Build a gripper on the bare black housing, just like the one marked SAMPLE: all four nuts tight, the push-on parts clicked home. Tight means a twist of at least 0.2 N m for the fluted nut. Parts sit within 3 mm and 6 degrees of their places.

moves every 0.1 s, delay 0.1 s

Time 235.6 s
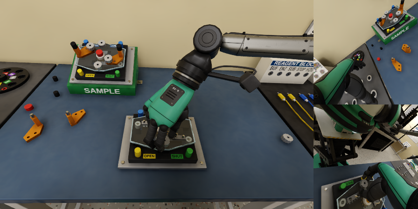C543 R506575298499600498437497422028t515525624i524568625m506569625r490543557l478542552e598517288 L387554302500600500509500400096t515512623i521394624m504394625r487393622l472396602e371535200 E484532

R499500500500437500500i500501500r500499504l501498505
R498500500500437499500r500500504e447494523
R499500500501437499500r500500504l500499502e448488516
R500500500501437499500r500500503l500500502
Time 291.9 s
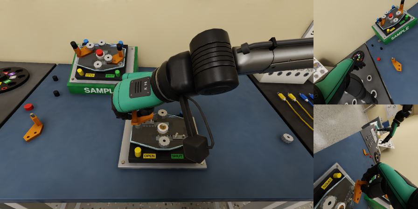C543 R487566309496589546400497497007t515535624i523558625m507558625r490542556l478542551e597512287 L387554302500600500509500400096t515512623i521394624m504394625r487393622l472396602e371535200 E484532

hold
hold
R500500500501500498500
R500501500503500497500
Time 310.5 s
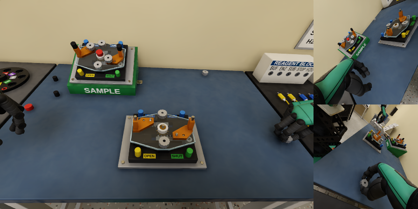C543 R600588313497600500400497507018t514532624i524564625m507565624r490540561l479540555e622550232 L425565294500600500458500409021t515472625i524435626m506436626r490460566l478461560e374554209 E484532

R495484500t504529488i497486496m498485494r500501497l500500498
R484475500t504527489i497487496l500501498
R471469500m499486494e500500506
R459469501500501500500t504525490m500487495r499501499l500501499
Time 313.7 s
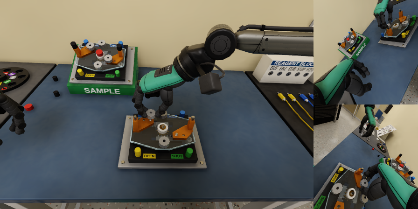C543 R498571315496600500401496516018t514532624i524564625m506565624r490543556l478542551e602513283 L425565294500600500458500409021t515472625i524435626m506436626r490460566l478461560e374554209 E484532

R500507500
R500505500
Rt503524491m500488495
hold
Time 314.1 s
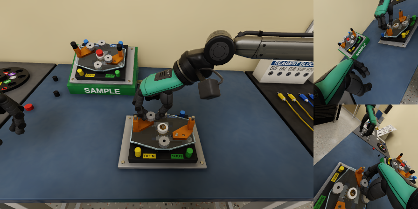C543 R497573315495600500401495516018t515532624i524565625m506565624r490543556l478542551e602515283 L425565294500600500458500409021t515472625i524435626m506436626r490460566l478461560e374554209 E484532

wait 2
R500500500500501499500
R500500500500504498500
R499500500500517498500
R500501500500532499500
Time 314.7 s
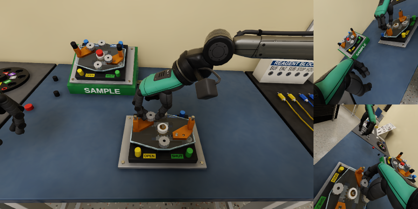C543 R497573315497600500402497520018t515532624i524564625m506565624r490543556l478542551e601514284 L425565294500600500458500409021t515472625i524435626m506436626r490460566l478461560e374554209 E484532

R500501499500540500500
R500500499500542500500
R499500500500543500500
R499500500500547500500
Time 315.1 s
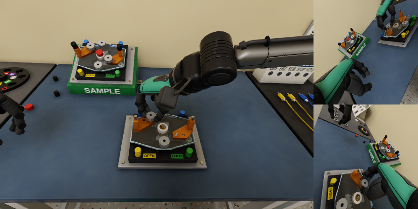C543 R497573315498600501427498568018t514532624i524564625m506565624r490543556l478542551e600509283 L425565294500600500458500409021t515472625i524435626m506436626r490460566l478461560e374554209 E484532

R498500500500553500500e455473520
R498500500501559500500
R498500500501562500500e431474522
R498500500500563500500
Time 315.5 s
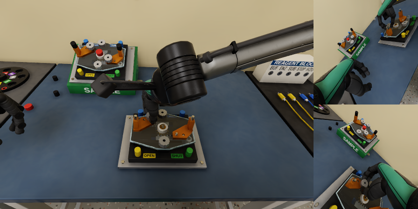C543 R497573315499600503494497600018t514532624i524564625m506565624r490543556l478542551e585499290 L425565294500600500458500409021t515472625i524435626m506436626r490460566l478461560e374554209 E484532

R499500501499563499500t504524491e434491514
R499500500499554499500
R499500500500532499500 L500499500
hold
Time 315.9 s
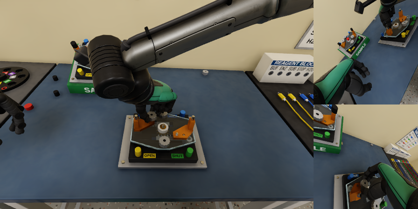C543 R497573315502600503567497574018t514531624i524564625m506565624r490543556l478542551e560495296 L425565294500600500458500409021t515472625i524435626m506436626r490460566l478461560e374554209 E484532

R501500499499502500500
hold
hold
hold
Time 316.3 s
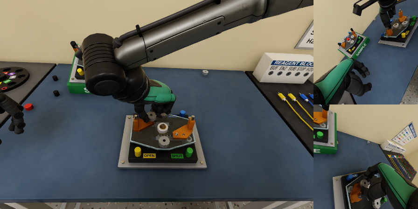C543 R497573315502600503570497572018t514531624i524564625m506565624r490543556l478542551e558495297 L425565294500600500458500409021t515472625i524435626m506436626r490460566l478461560e374554209 E484532

R500500500500495500500t504520493i498489496m500490496
R500500500500487500500t502509498i499495499m500496499
R500499500500468500500t500499500i500501500m500501500e527496494
R501499500500450500500i500501500
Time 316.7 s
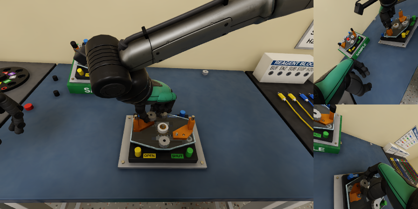C543 R497573316502600503560497580019t514530624i524564625m506565625r490543556l478542551e559495297 L425565294500600500458500409021t515472625i524435626m506436626r490460566l478461560e374554209 E484532

R501499499500439500500t499499500i500502500m500502500e561508486
R502500499500437500500t499499500i500502500m500502500
R502499500500439500500t499498500i500503500m500503500e566524478
R502500500500442500500i500501500
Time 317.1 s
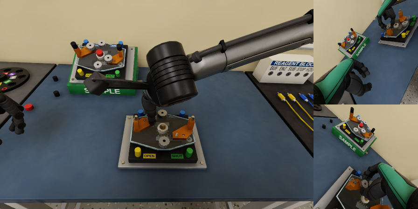C543 R497573315500600502481498598024t514528624i524567625m506568625r490543556l478542551e581498292 L425565294500600500458500409021t515472625i524435626m506436626r490460566l478461560e374554209 E484532

R501499501500447501500t500499499m500499500
R501500501500453501500t500498500m500499500r500499502l500499501e530520484
R501500501500457501500t501498500i500501500r500497503l501498505
R500499501499458501500r500498506e512521498
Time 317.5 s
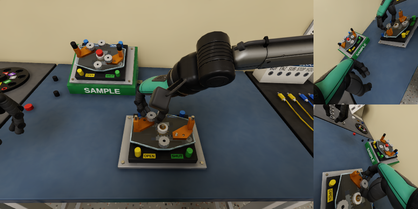C543 R497573315499600502421498561027t514526624i524568625m506568625r490542557l478541551e599508283 L425565294500600500458500409021t515472625i524435626m506436626r490460566l478461560e374554209 E484532

R500499502499459501500m500501500r500499504l500499502e507532506
R501500502499460501500i500501500l501498503e499534511 Le500500500
R501501501499471501500r500500502
Rr500500502
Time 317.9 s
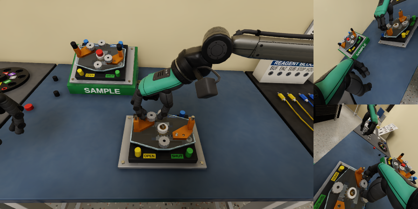C543 R497573316498600500400498509029t514525624i524569625m506569625r490540562l479539556e602518285 L425565294500600500458500409021t515472625i524435626m506436626r490460566l478461560e374554209 E484532

Rr500500502l500500502
Rr500500502
Rr500500502
Rr500500502l500501501
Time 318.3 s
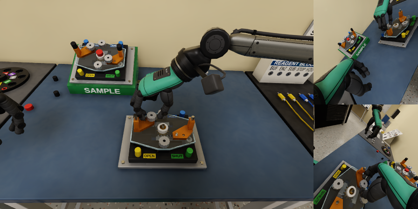C543 R497573316497600500400497503029t515525624i524569625m506569625r490540565l479538559e601521286 L425565294500600500458500409021t515472625i524435626m506436626r490460566l478461560e374554209 E484532

hold
R500500500
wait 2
Rt500503500i500497500m501496500
R500500499500502500500t500504500i500496500
R500500499500505500500m500496500
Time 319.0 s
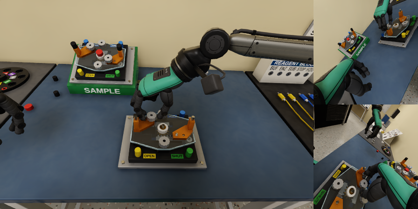C543 R497573316497600500400497504026t515526624i524568625m506567625r490540566l478539560e601521286 L425565294500600500458500409021t515472625i524435626m506436626r490460566l478461560e374554209 E484532

R500499500500510500500t501502500i499500500m500499500
R500499500500522500500t502515496i499495499m499494498r500500498l500500498
R499500499500536500500t503527490i498488496m499488495r500500497l501500497
R499500498500543500500t504530488i498485495m499487494r500500497
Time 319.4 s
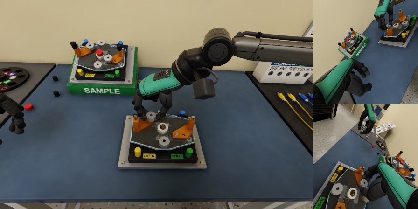C543 R497573315498600500403498526020t515530624i524566625m506564625r490540565l478539558e602520285 L425565294500600500458500409021t515472625i524435626m506436626r490460566l478461560e374554209 E484532

R499499499500546500500t504528489i498484495m500486494r500500497l501501497
R499499499501547500500t503525491i498485496m500487495r500500497 L500500500
R498499499501550500500t503523492i498487496m500489496r500500497l500500498
R498499499500555500500t503520493i498490497m500491497r500500497l500500498
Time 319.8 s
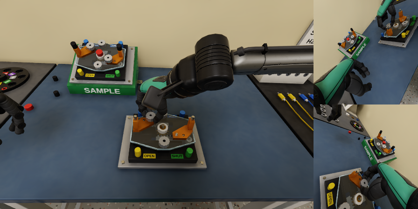C543 R497573315498600502438498579018t514531624i524564625m506563624r490540561l479540555e600516286 L425565294500600500458500409021t515472625i524435626m506436626r490460566l478461560e374554209 E484532

R499499500500559500500t503513496i499493498m500494498l500500498
R499499500500562499500t502510497i499495498m500496498r500501497l500501498e435479528
R499499500500563498500t502508498i499496499m500496499l500501498
R498500500500563498500t501508498m500497499e430474512
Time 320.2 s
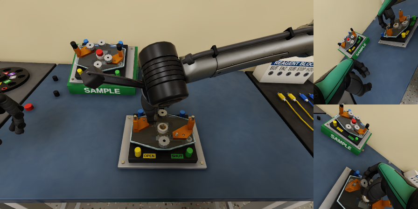C543 R497573315499600502517498599019t514530624i524565625m506564625r490541558l479540553e581509297 L425565294500600500458500409021t515472625i524435626m506436626r490460566l478461560e374554209 E484532

R499499500500552498500t502510498i499495499m500496499r500501499l500501499e442469500
R500498500501530499500t503512497i499494498m500495498
Rr499501499
Ri499493498m500494498r499501499
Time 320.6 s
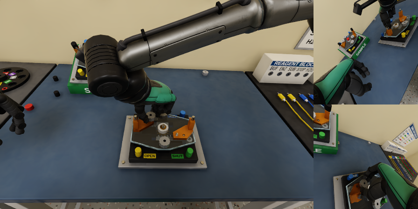C543 R497573316502600503569497572019t514530624i524565625m506564625r490542557l478542551e560500300 L425565294500600500458500409021t515472625i524435626m506436626r490460566l478461560e374554209 E484532

R501499500499500499500r499502499
hold
hold
hold
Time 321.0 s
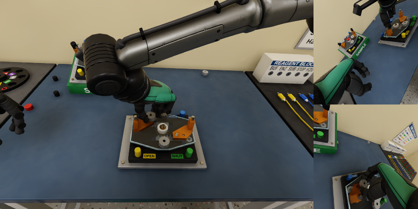C543 R497573316502600502569497572019t514530624i524565625m506564625r489543556l478542551e559500299 L425565294500600500458500409021t515472625i524435626m506436626r490460566l478461560e374554209 E484532

Rt502511497
Rm500495498
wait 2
R500498500500495500500t501506499i499497499m500497499
R500499500500487500500t500501500i500499500m500499500e510494496
R500499500500468500500t500499500i500501500m500501500
R501499499500450500500t500499500i500502500m500502500
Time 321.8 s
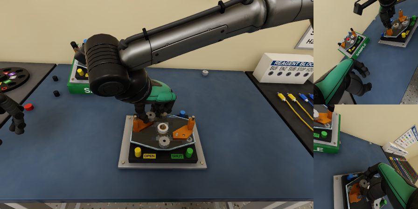C543 R497573316502600502563497578020t515529624i524565625m506564625r489543556l478542551e561500299 L425565294500600500458500409021t515472625i524435626m506436626r490460566l478461560e374554209 E484532

R502499499500439501500t499498500i500503500m500503500e562509484
R502500499500437501500t500498500i500503500m500503500
R502500499500439501500
R501500500500442500500m500502500r500499502l500499501e556527475
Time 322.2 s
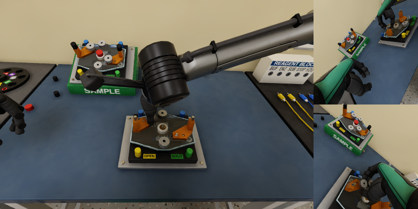C543 R497573315500600502490498600026t515526624i524568625m506567625r489543556l478542551e583503293 L425565294500600500458500409021t515472625i524435626m506436626r490460566l478461560e374554209 E484532

R501499501500447501500t500499500r500498504l501498503
R500499501500452501500m500501500r501497505l500499503
R501500501500455501500t500499500r500499506l501499505e518514489
R501500501500457501500r500500504
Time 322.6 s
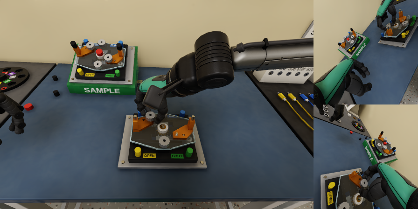C543 R497573315499600501425499566028t515525624i524569625m506569625r490541559l478540554e600512284 L425565294500600500458500409021t515472625i524435626m506436626r490460566l478461560e374554209 E484532

R500499501499458501500r500501503l500500503e502516504
R500499501499460501500r500500502l500500502e497524510 Le500500499
R500500501499473501500r500500502
R500501500499488501500
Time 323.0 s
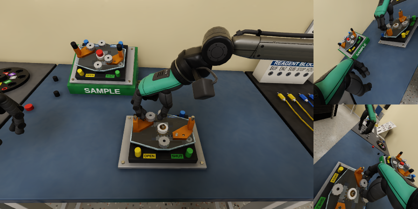C543 R497573316498600501401498513029t515525624i524569625m506569625r490541564l478540558e601519285 L425565294500600500458500409021t515472625i524435626m506436626r490460566l478461560e374554209 E484532

Rr500499501l501500501
hold
hold
hold
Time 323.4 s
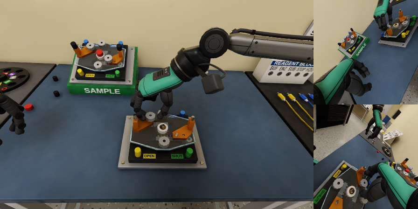C543 R497573316497600500400497502029t515525624i524569625m506569625r490540566l479540559e601521286 L425565294500600500458500409021t515472625i524435626m506436626r490460566l478461560e374554209 E484532

hold
R501501500
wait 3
R499499500500501500500t500505500i500496500m500495500
R499499500500502500500
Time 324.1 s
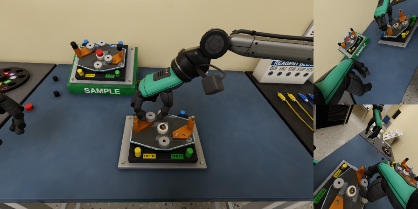C543 R497573316497600499400497502029t515525624i524569625m506569625r490540566l479540559e601521286 L425565294500600500458500409021t515472625i524435626m506436626r490460566l478461560e374554209 E484532

R500499499500505500500i500496500
R500500499500510500500t501507498i499498499m500497498r500500499
R500500499500523500500t502515495i499494498m500494497r500500497l500500497
R500500499500536500500t502519493i499493497m500492496
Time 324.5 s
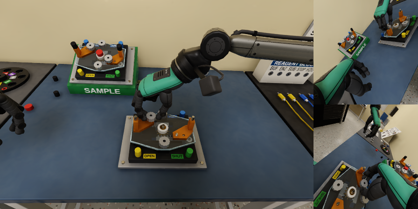C543 R497573315498600500401498510021t515529624i524565625m506565625r490540566l479540559e601520285 L425565294500600500458500409021t515472625i524435626m506436626r490460566l478461560e374554209 E484532

R500499499501543500500t503519493i499491497m500491496r500500497
R499499499501545500500t503521493i498489497m499490496r500500497l501500498
R498498499500546500500t503522492m499489495l501501498
R498498500500550500500i498489497r500500497l501501498
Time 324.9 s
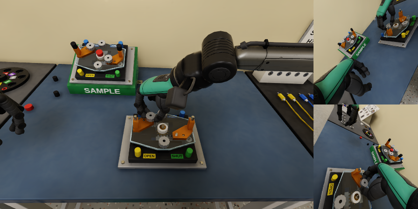C543 R497574315498600501420498560018t515531623i524565624m506565624r490540562l479540556e602518284 L425565294500600500458500409021t515472625i524435626m506436626r490460566l478461560e374554209 E484532

R499499500501555500500i498488497m500488496r500500497l500500498
R499499500501560500500t503520493i498489497m500489496l500500498e444477529
R498499500501562499500t502518494i499490497m500490497r500501498l500500498
R499499501500563499500t502517495i499491498m500492497r500501498l500501498e430483523
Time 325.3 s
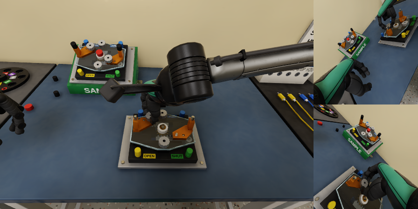C543 R497573315498600502483498598018t515531623i524565625m506564625r490540559l479540553e587511294 L425565294500600500458500409021t515472625i524435626m506436626r490460566l478461560e374554209 E484532

R499499500500563499500t502515496i499493498e433473511
R500499500500553499500t503513496m500493497r500501499e443467499
R500499499500530498500t503511497i499495498m500495498l500501499
Rt503510498i499496499m500496499r499502499
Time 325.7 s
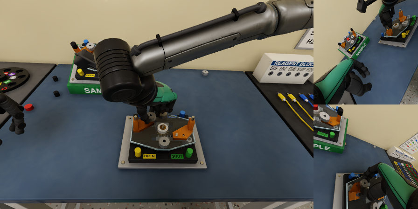C543 R497574316501600503562497579018t514530624i524564625m506564625r490541557l479541551e562501299 L425565294500600500458500409021t515472625i524435626m506436626r490460566l478461560e374554209 E484532

Rt502509498i499496499
Rt502510497
R500499500
Rt502509498i499496499r500501500
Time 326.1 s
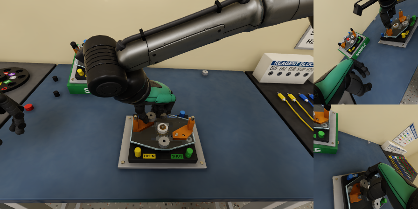C543 R497573315502600502568497573019t514530624i524565625m506564625r490542556l478542551e559499299 L425565294500600500458500409021t515472625i524435626m506436626r490460566l478461560e374554209 E484532

R500498500t502508498
Rt502509498
hold
hold
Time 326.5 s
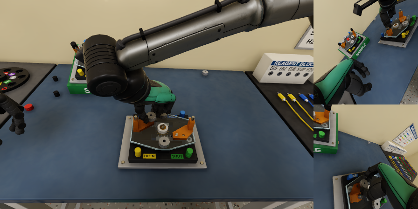C543 R497573315502600502568497573019t514530624i524565625m506564625r490543556l478542551e559499299 L425565294500600500458500409021t515472625i524435626m506436626r490460566l478461560e374554209 E484532

R500499500500495500500t501505499i500498499m500498499
R500498500500487500500t500501500i500499500m500499500
R500497500500468500500t500499500i500501500m500501500e526496493
R501496500500450501500t500498500i500502500m500502500
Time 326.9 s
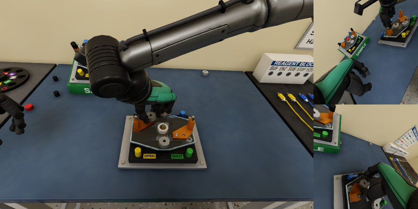C543 R497573316502600502562497578020t515529624i524565625m506565625r490543556l478542551e561499299 L425565294500600500458500409021t515472625i524435626m506436626r490460566l478461560e374554209 E484532

R502499499500440501500t500498500i500502500m500502500e562509484
R502502499500438500500t500498500i500503500m500503500
R501503499500439500500i500501500
R501502500500441500500e556527475
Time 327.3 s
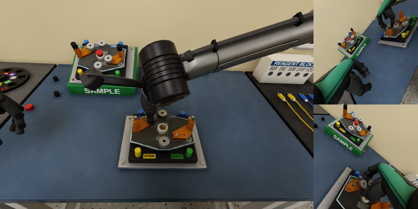C543 R497573316500600502490498599026t515526624i524568625m506567626r490543556l478542551e583502293 L425565294500600500458500409021t515472625i524435626m506436626r490460566l478461560e374554209 E484532

R501500501500446501500t500499500i500501500r500498503l500498503
R501499501500452501500r500497504
R501500501500456501500t500499500r500498507l501498506
R501500501499457501500l500500504
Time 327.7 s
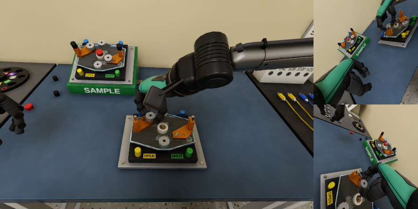C543 R497573315499600501424499565028t515525624i524569625m506569626r490541559l478540553e600512284 L425565294500600500458500409021t515472625i524435626m506436626r490460566l478461560e374554209 E484532

R501500501499458501500r500500504l500500502e502518504
R500500501499460501500r500500502l500500502e497525510 Le500500500
R500500500499473501500r500500502
R500500500499488501500r500500502
